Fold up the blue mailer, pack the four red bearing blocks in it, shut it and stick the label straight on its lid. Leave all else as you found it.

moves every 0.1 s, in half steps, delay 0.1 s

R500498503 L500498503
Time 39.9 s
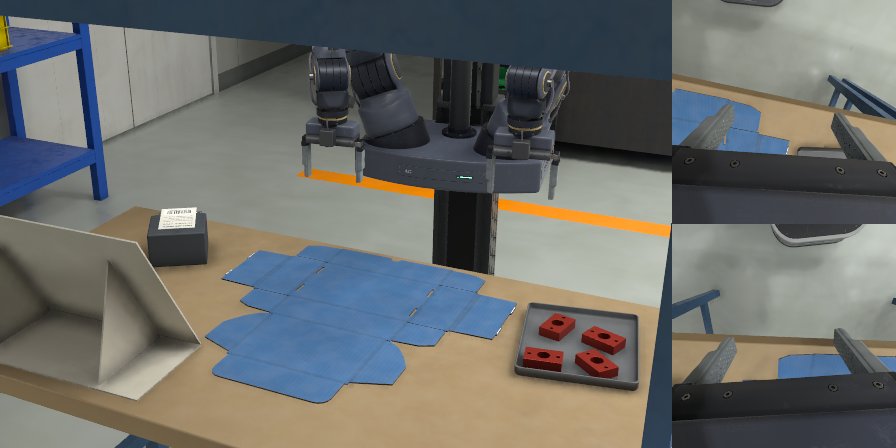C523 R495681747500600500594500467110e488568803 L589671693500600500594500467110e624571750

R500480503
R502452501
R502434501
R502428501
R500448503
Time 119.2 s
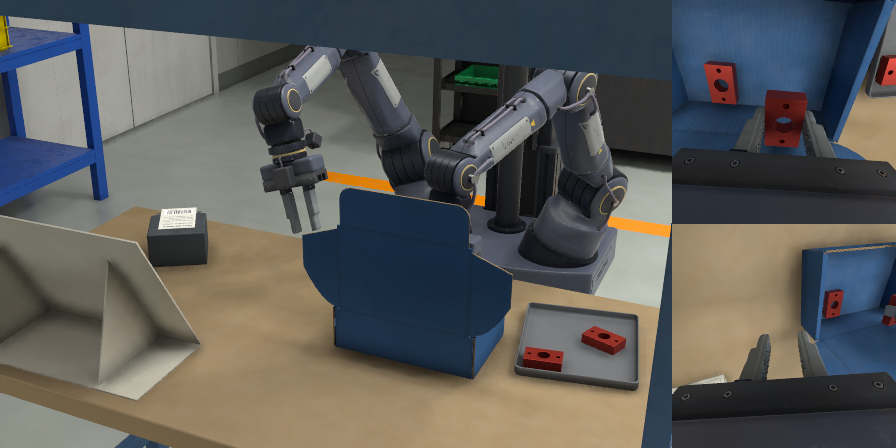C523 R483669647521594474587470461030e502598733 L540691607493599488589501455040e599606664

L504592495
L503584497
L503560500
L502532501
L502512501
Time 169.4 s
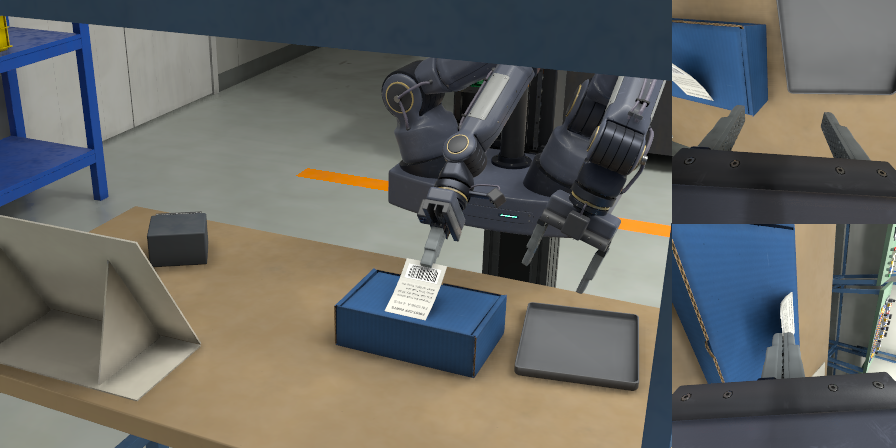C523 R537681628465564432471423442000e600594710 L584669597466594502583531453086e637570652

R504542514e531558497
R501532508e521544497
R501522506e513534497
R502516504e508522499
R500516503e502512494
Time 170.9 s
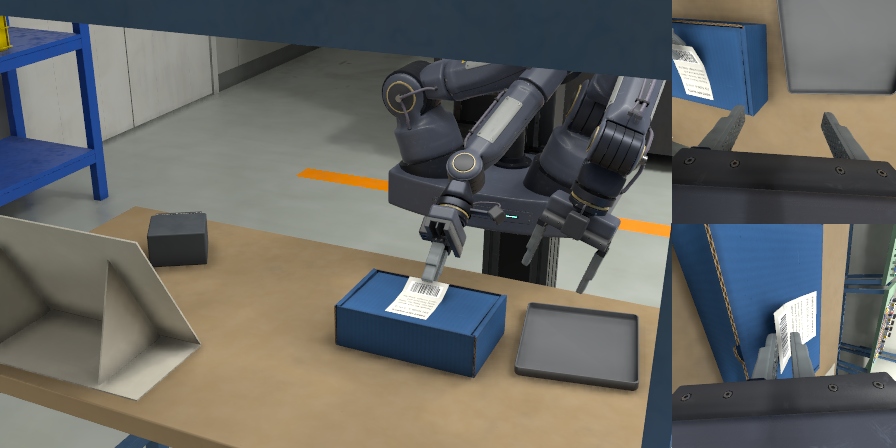C523 R537688629465564432471424442013e606604710 L584669597466594502583531453086e637570652

hold
hold
R514486530e519498534
R527476556
R522478546
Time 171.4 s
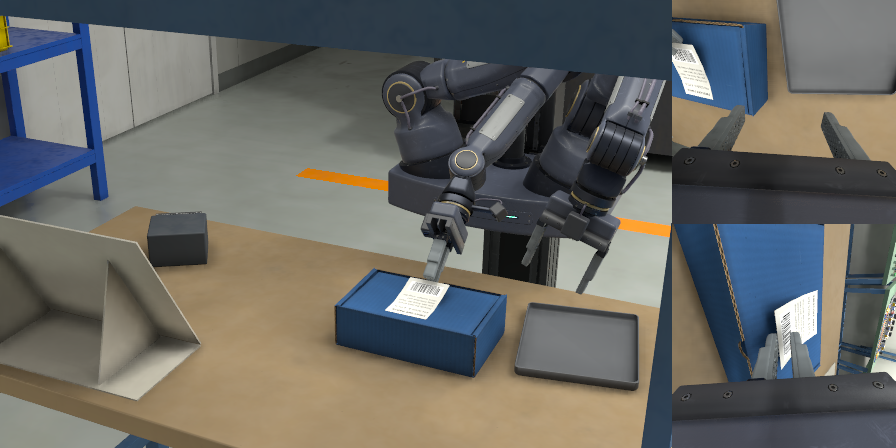C523 R540686635465565432471424442013e609603717 L584669597466594502583531453086e637570652

R506492518
hold
hold
R488504483505500497500e477484468
R479508462511500493500e449462440
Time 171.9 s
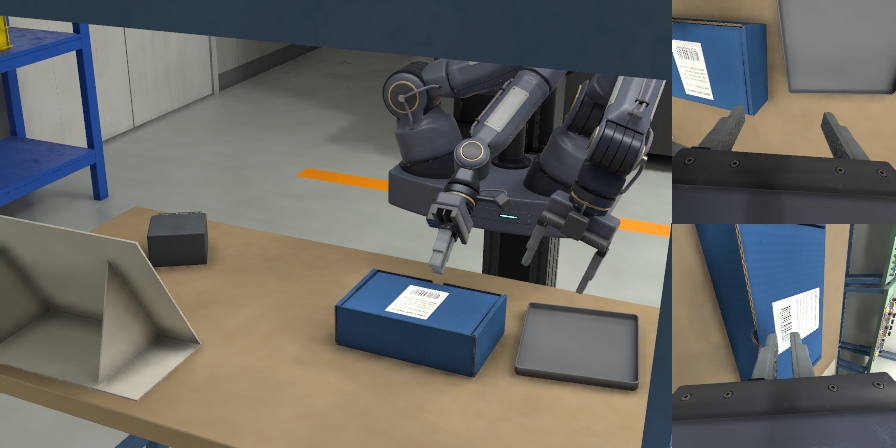C523 R541685635466566433470425441013e608601717 L584669597466594502583531453086e637570652

R473508451514500493500e423446426
R474510456514500493500e415444433
R484518472
R495528493
R502522504
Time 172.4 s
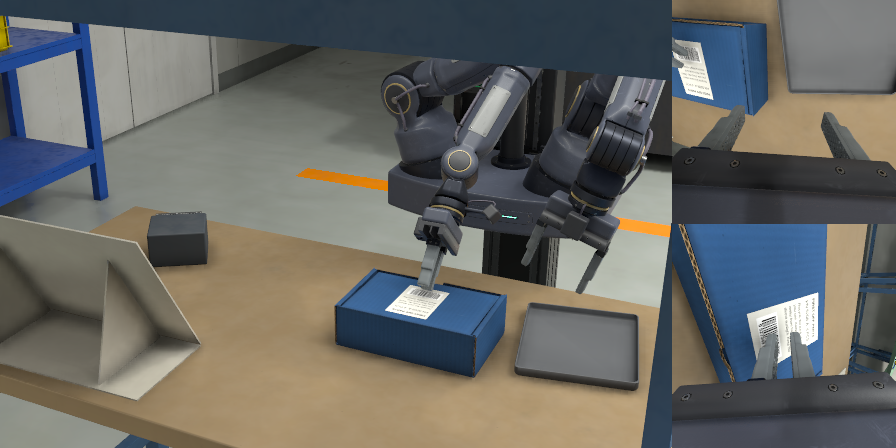C523 R536690626469573439467431435012e595595703 L584669597466594502583531453086e637570652

R500508503
R500490503
R497474497
R483476470501500498500
R471494447
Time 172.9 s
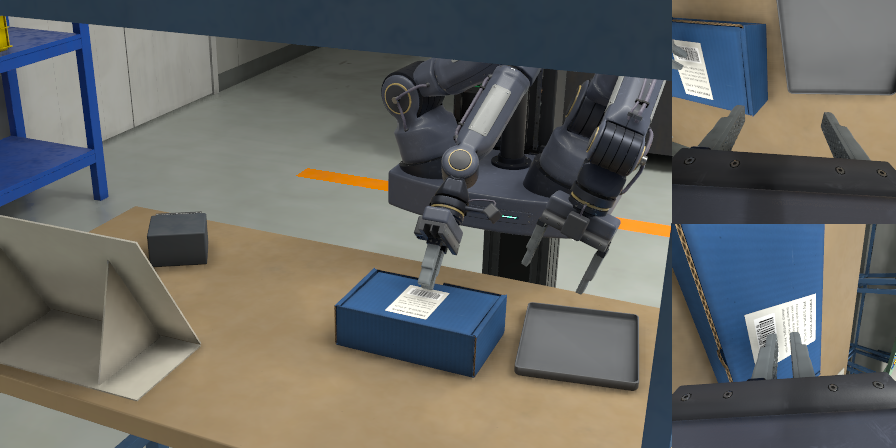C523 R534686623469573439467432435013e590590702 L584669597466594502583531453086e637570652

R476518457
R490530484
R500520503
R501508506
R501490506
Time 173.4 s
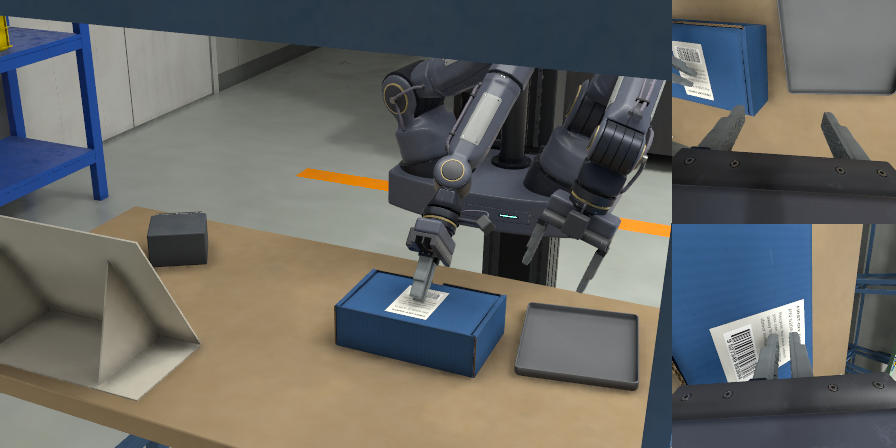C523 R531689617469573439467431435012e587593696 L584669597466594502583531453086e637570652

R497474500
R484476472
R472494446
R476518457
R490530484
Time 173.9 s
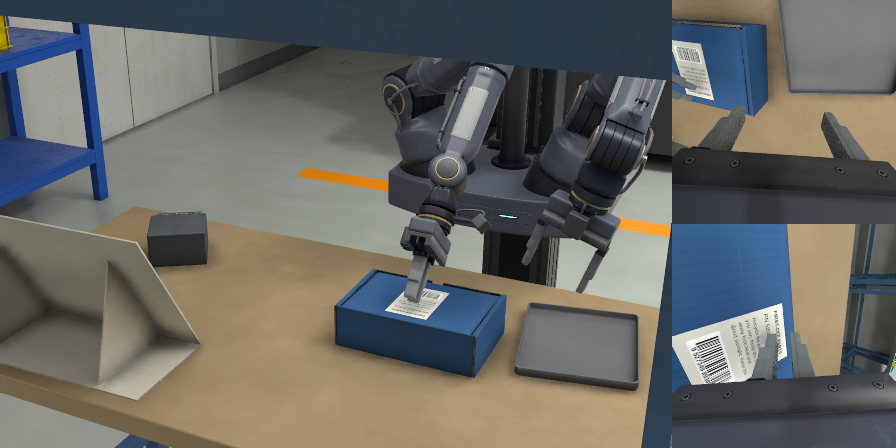C523 R527688609469573439467432435013e575588691 L584669597466594502583531453086e637570652

R502520504
hold
hold
R505476509501498498538 L499500502500500500464
R509444518 L499498502
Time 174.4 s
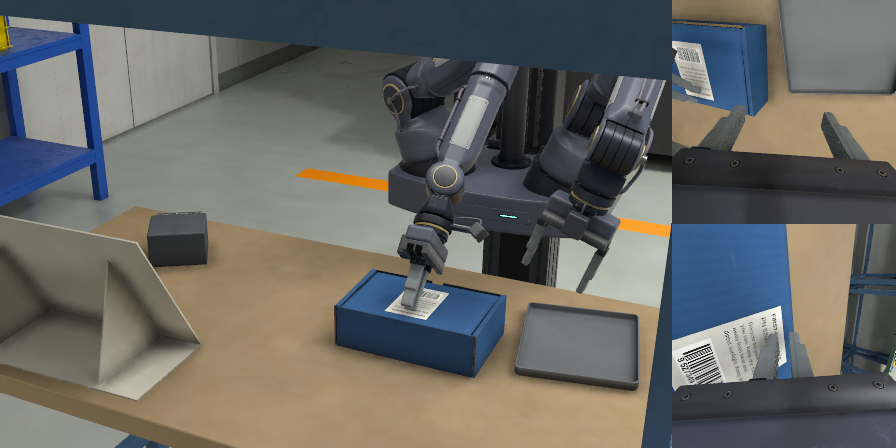C523 R527688609469573439467432435013e576589691 L584670597466594502583531453086e637570652

R515428536500500500500
R522434555
R530438561
R530440561
R529442563e483438571
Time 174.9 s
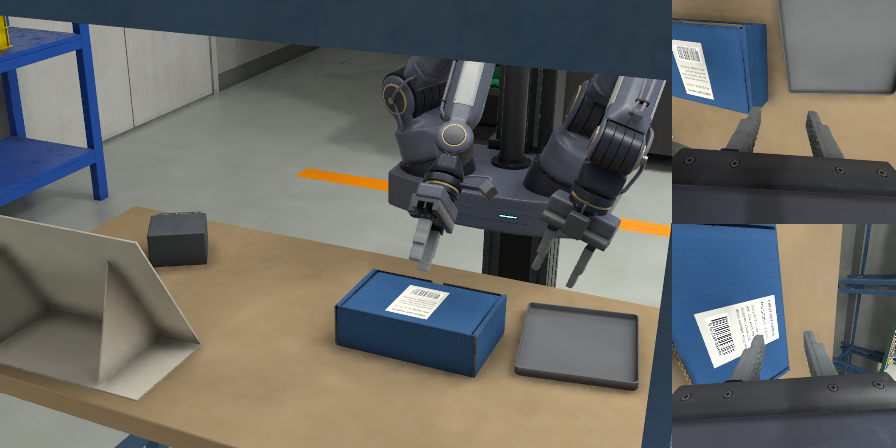C523 R534670622469573439467432435050e571570707 L584669597466594502583531453050e637570652

R524446559e479446566
R515464538
R506488515
hold
hold
